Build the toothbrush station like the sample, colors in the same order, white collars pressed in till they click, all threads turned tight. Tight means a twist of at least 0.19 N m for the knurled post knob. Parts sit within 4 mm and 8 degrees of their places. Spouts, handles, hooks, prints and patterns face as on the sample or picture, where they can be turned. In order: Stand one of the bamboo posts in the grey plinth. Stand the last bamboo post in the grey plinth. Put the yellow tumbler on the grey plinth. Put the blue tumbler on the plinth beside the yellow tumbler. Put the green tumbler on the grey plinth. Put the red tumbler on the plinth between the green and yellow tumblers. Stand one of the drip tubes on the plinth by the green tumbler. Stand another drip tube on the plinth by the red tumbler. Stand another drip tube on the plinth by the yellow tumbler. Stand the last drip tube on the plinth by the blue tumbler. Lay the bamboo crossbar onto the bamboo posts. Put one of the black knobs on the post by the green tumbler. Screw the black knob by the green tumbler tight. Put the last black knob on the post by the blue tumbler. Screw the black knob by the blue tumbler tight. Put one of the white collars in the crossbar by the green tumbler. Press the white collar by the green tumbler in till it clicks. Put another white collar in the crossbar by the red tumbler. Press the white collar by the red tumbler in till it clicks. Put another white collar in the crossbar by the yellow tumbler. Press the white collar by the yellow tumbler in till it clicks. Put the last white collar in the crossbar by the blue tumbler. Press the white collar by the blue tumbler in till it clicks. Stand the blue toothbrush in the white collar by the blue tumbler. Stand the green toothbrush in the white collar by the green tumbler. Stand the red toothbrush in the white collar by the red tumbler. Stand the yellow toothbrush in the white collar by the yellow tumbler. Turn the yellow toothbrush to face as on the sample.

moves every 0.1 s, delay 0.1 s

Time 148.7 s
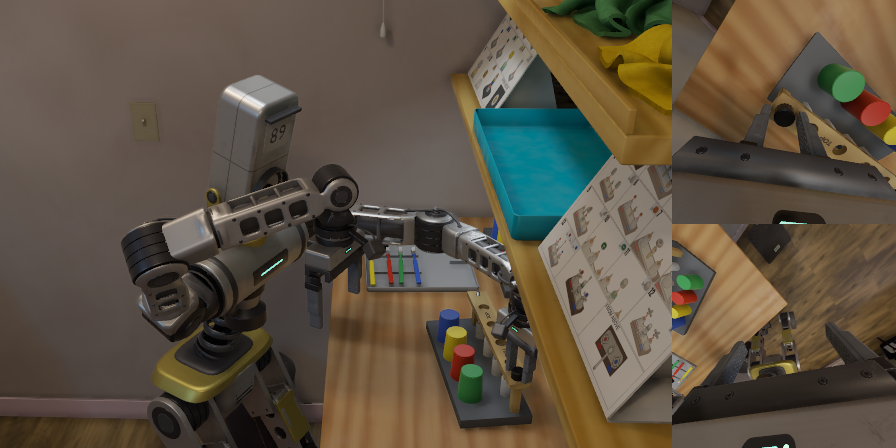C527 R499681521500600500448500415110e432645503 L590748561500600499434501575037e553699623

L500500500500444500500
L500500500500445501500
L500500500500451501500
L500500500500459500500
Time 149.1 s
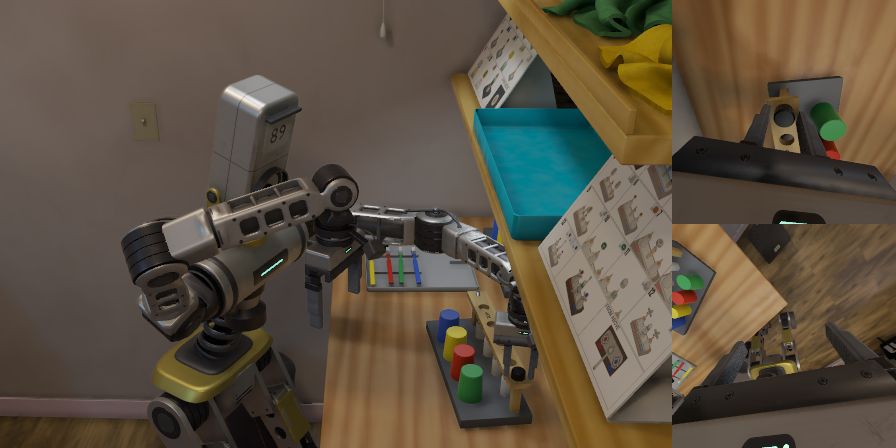C527 R499681521500600500448500415110e432645503 L590748561500600499400500504037e553699623

L500500500500476500500
L500500500500491500500
hold
hold
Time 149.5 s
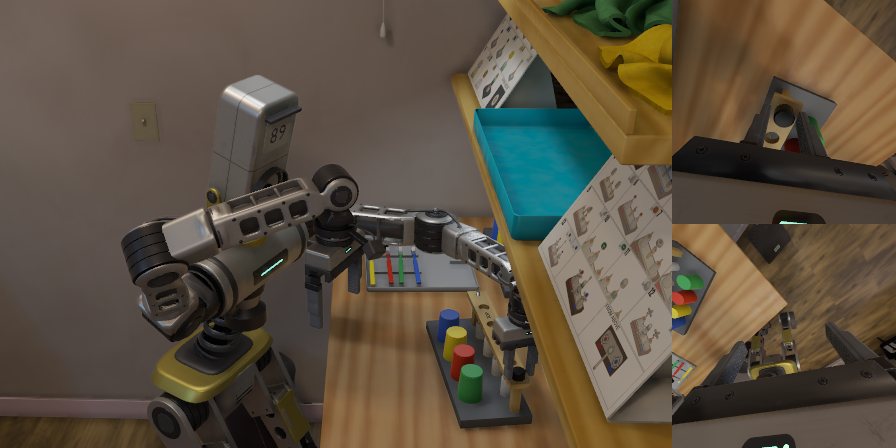C527 R499681521500600500448500415110e432645503 L590748561500600500403500474037e553699623

L500500500500513500488
L500500500500527500500
L500500500500541500500
L500500501500551500500
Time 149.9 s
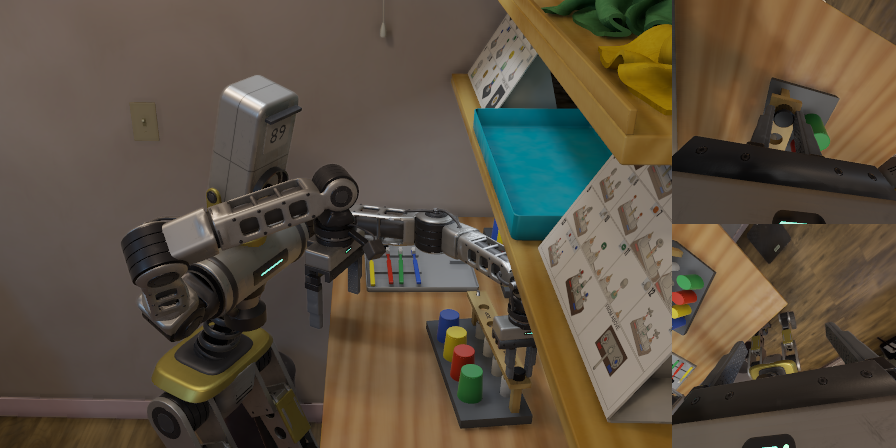C527 R499681521500600500448500415110e432645503 L590748561500600500400500500027e553699623

L500500500500555500497
L500500500500556500500
L500500500500556500500
L500500500500557499500
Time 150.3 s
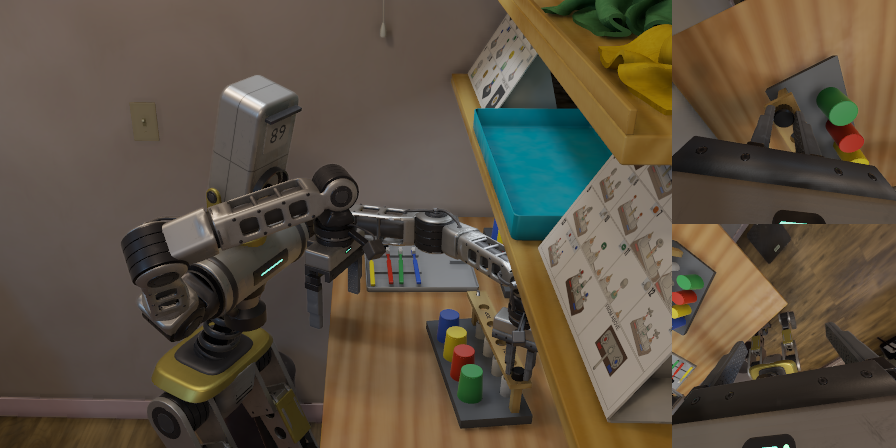C527 R499681521500600500448500415110e432645503 L590748561500600499431500572027e553699623

L500500500500557499500
L500500500500556500500
L501500500500556500500
L500500500500556499500
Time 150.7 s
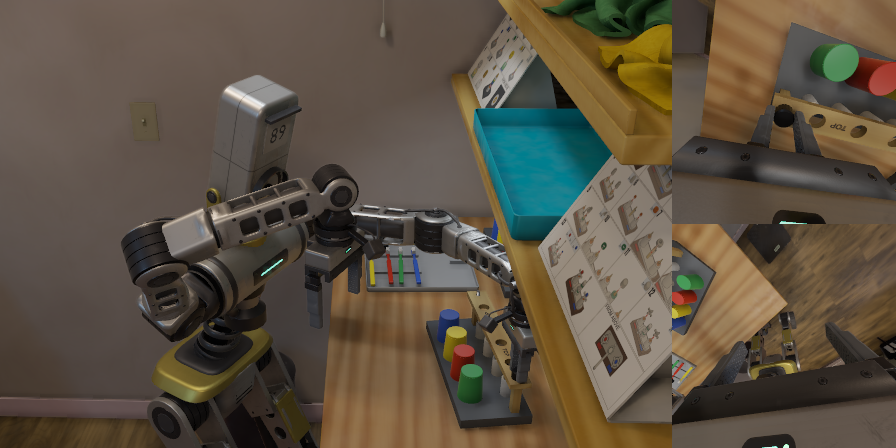C527 R499681521500600500448500415110e432645503 L590748561499600500506500600027e553699623

L500500500500556499500
L500501500500556500500
L500501500500557500500
L500501500500557500500
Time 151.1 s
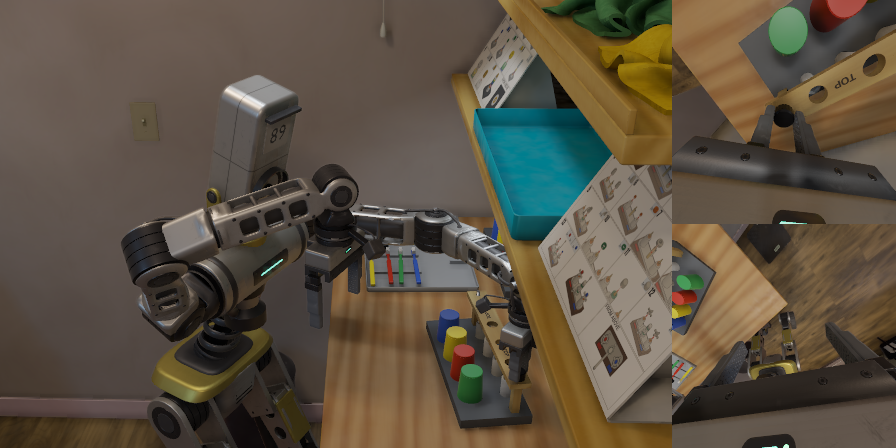C527 R499681521500600500448500415110e432645503 L590748561499600500577501564027e553699623

L500501500500556500500
L500501500500556500500
L500501500500556500500
L500501500500556500500
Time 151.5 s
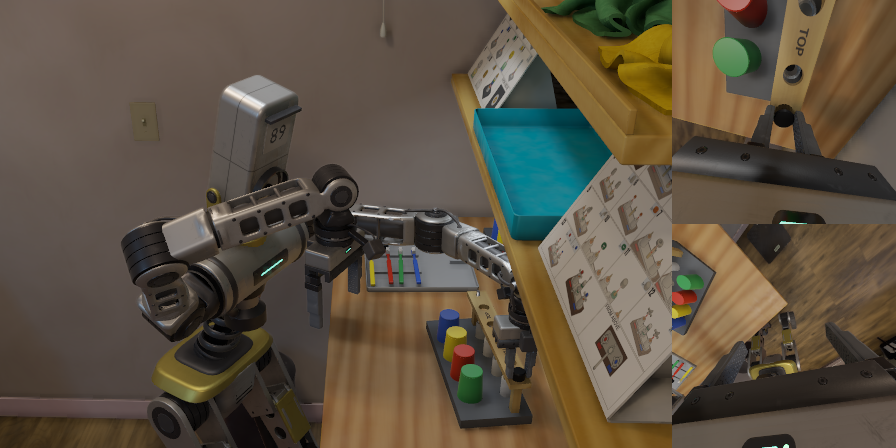C527 R499681521500600500448500415110e432645503 L590748561500600500599500486027e553699623

L500501500500557500500
L500501500500557500500
L500501500500556500500
L500501500500556500500
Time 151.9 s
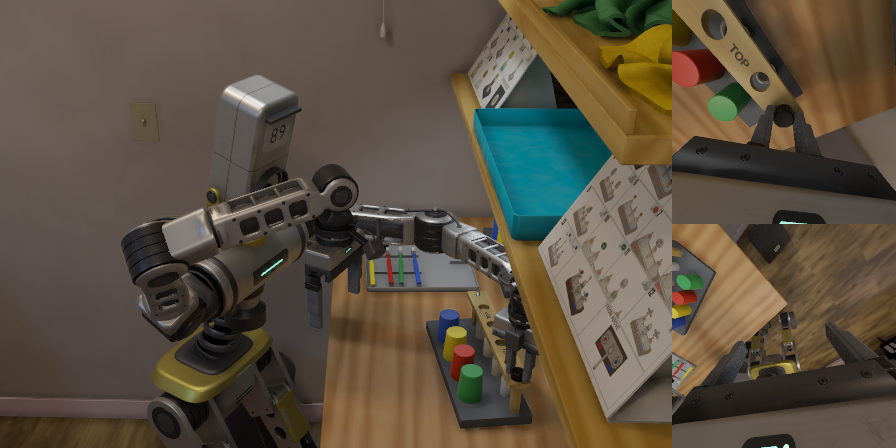C527 R499681521500600500448500415110e432645503 L590748561500600500557500418027e553698623

L500501500500556500500
L500501500500556500500
L500501500500556500500
L500501500500555500500
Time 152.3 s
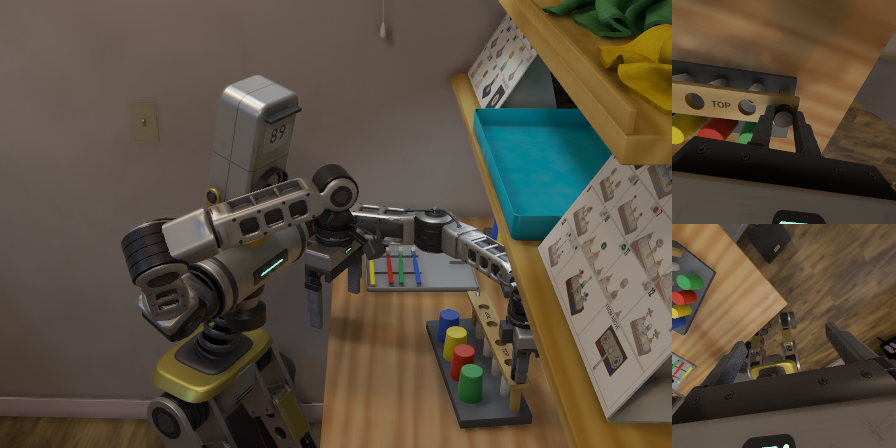C527 R499681521500600500448500415110e432645503 L590748561501600500479500402027e553698623

L500501500500550500500
L500501500500541500500
L500501500500524500500
hold
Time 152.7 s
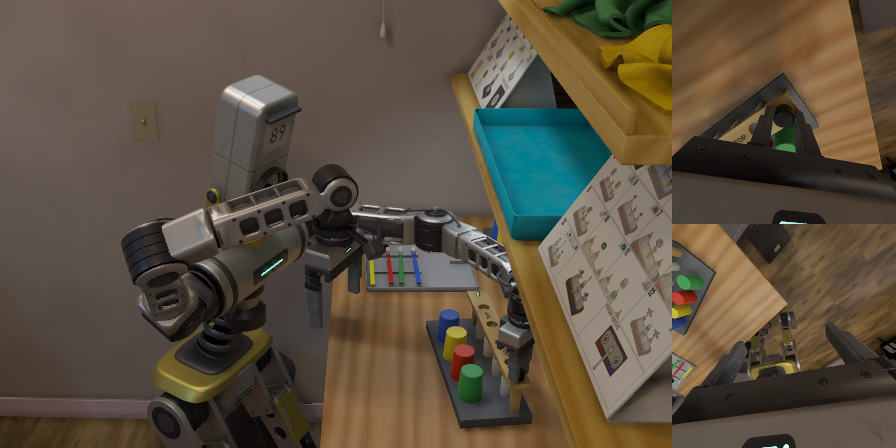C527 R499681521500600500448500415110e432645503 L590748561501600500423500436027e553698623

hold
L500501500500500501500
hold
hold
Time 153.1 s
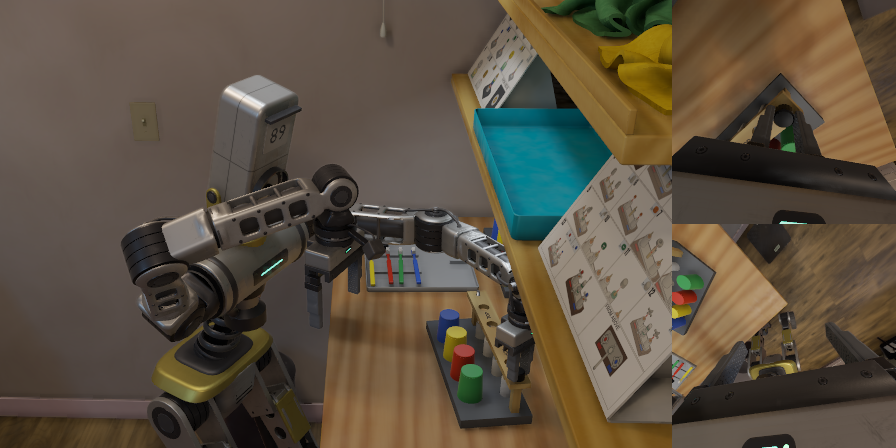C527 R499681521500600500448500415110e432645503 L590748561500600500421500438027e553698623

L500501500500487500510
L500501500500473500500
L500501500500459500500
L500499500500450500500
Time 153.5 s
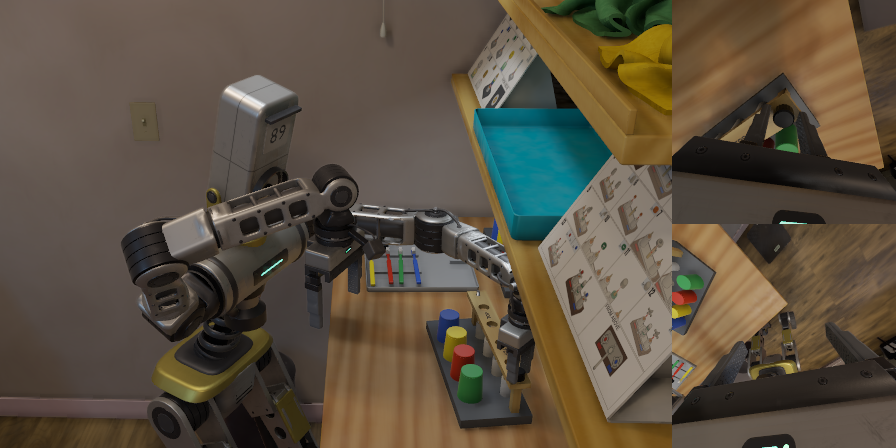C527 R499681521500600500448500415110e432645503 L590749561500600500440500420037e553699623

L500499500500445500500
L500499500500444500500
L500500500500443500500
L500500500500443500500
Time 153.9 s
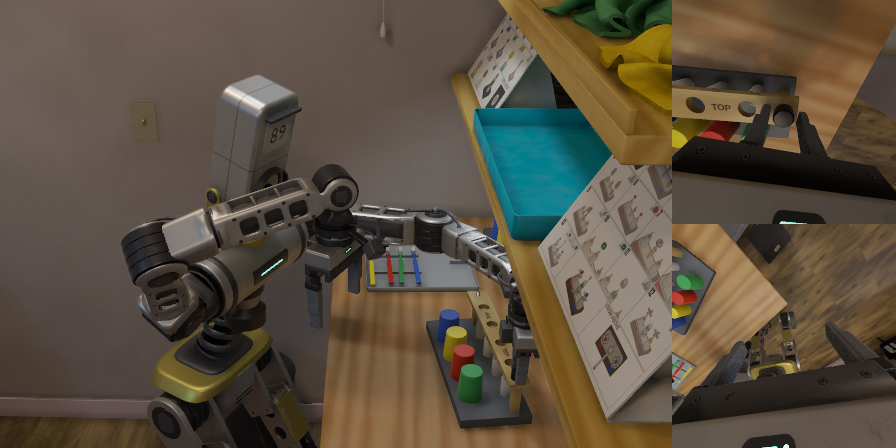C527 R499681521500600500448500415110e432645503 L590748561500600500515500401037e553699623

L500500500500444500500
L500500500500444500500
L500500500500444500500
L500500500500444500500
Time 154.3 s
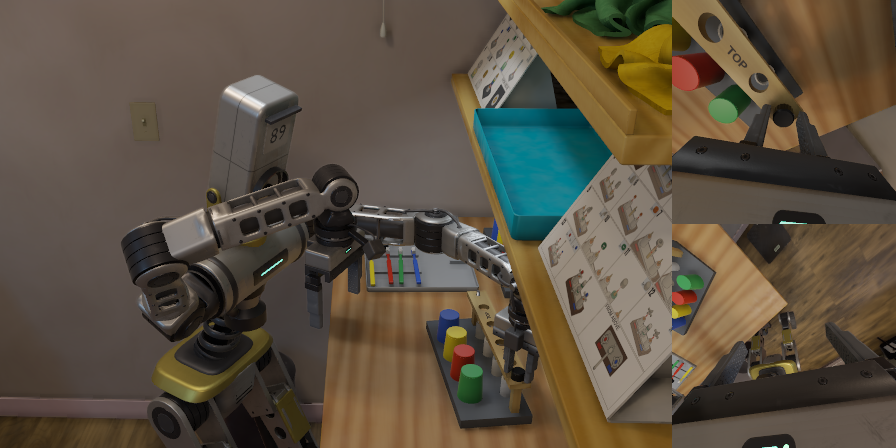C527 R499681521500600500448500415110e432645503 L590748561500600501583500445037e553699622

L500500500499444500500
L500500500499443500500
L500500500500443500500
L500500499500444500500
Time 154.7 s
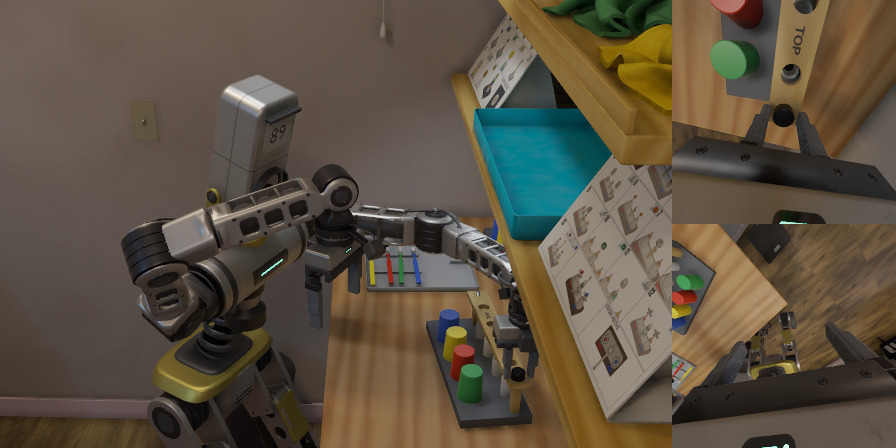C527 R499681521500600500448500415110e432645503 L590748561500600499597500524037e553699623

L500500499500444500500
L500500500500444500500
L500500501500444501500
L500500500500444501500
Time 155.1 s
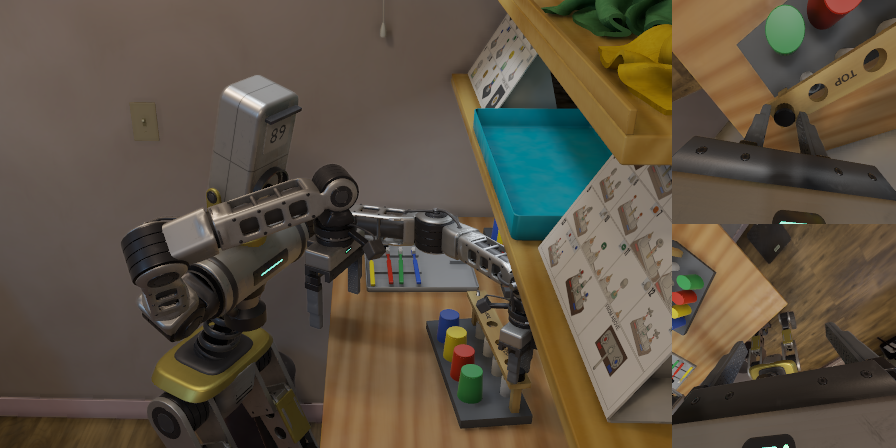C527 R499681521500600500448500415110e432645503 L590748561500600499549501587037e553699623

L500500500500443500500
L500500500501444500500
L500500500500444500500
L500500500500444500500
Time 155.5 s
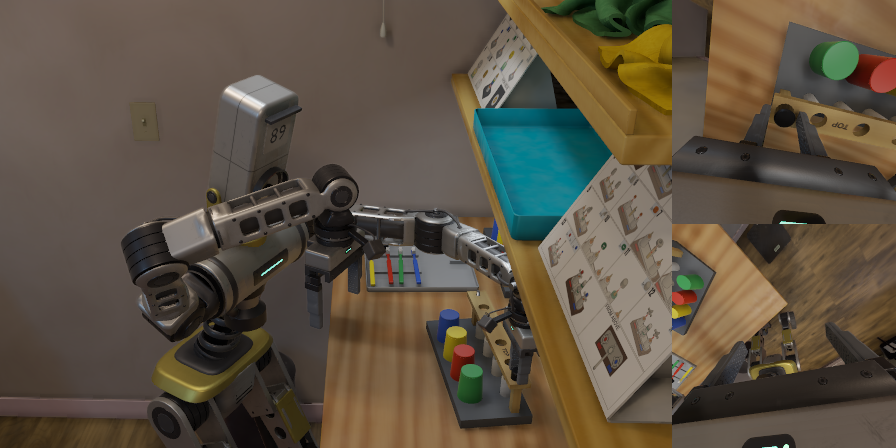C527 R499681521500600500448500415110e432645503 L590748561500600500469500595037e553699623

L500500501500443500500
L500500500500443500500
L500500500500444500500e500496500
L500500500500445501500
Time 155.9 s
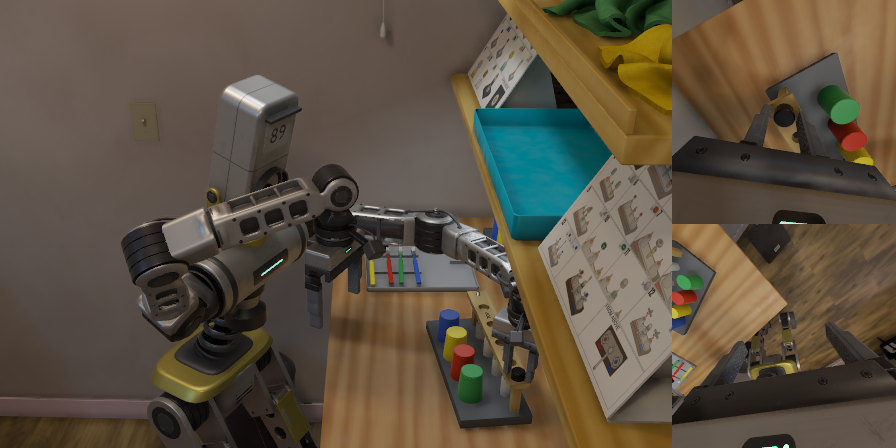C527 R499681521500600500448500415110e432644502 L590748561501600500409501542037e553699623

L500499500500451501500
L500500500500459500500
L500500500500476500500
L500500500500491500500
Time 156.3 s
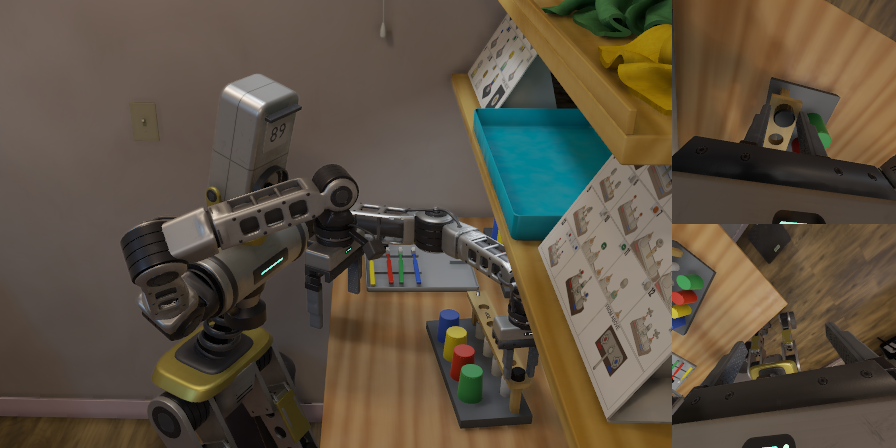C527 R499681521500600500448500415110e432644502 L590748561500600500403500477037e553698623

hold
hold
L500500500500513500487
L500500500500526500500
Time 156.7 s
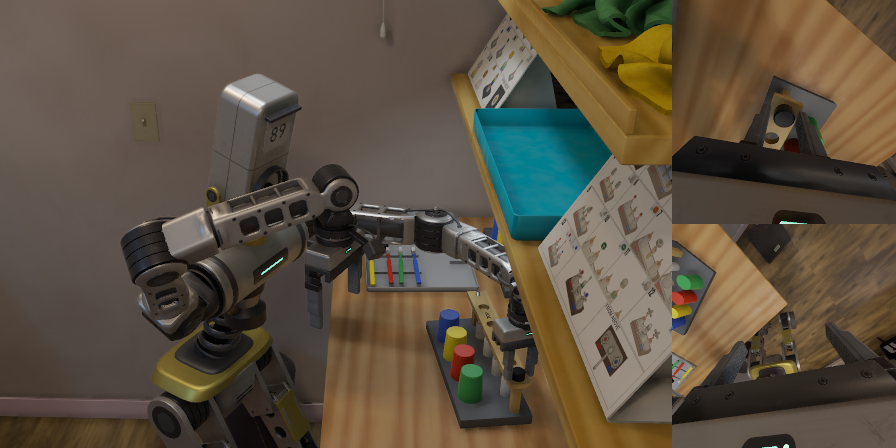C527 R499681521500600500448500415110e432644502 L590748561500600500402500481037e553698623

L500500500500539500500
L500500500500548500500
L500500500500553500500
L500500500500554500500
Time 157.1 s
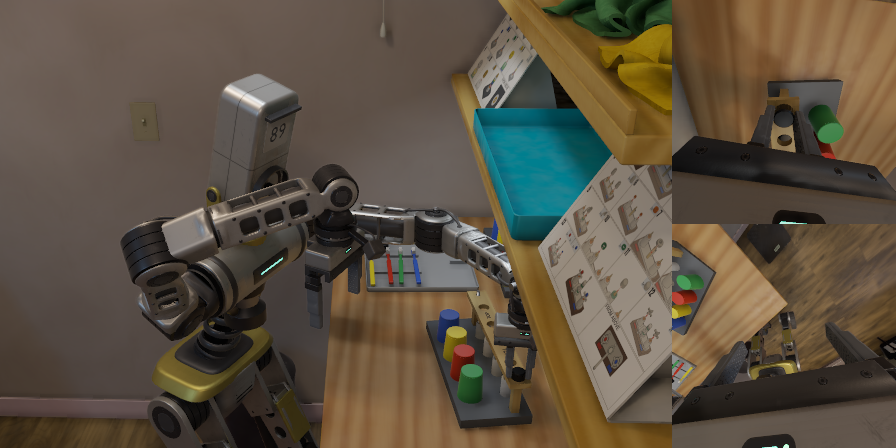C527 R499681521500600500448500415110e432644502 L590748561500600500406500535027e553698623

L500500500500554500500
L500500500500554500500
L500500500500554500500
L500500500500554500500
